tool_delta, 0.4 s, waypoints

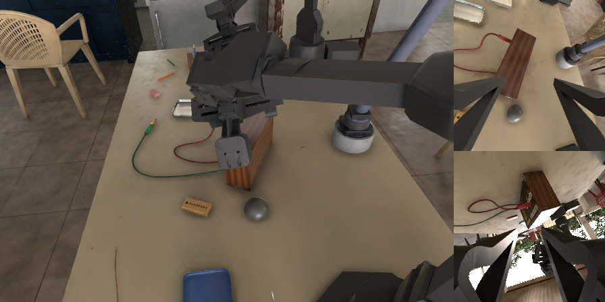R 0 376 718, 6 51 -86, 93 -34 -14, 32. L 28 343 467, 32 76 56, 95 -29 -15, 66. Camera 545, -4 68 73, 100 5 0

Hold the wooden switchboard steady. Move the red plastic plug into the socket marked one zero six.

R503495527497514422500 L529491534499463511500
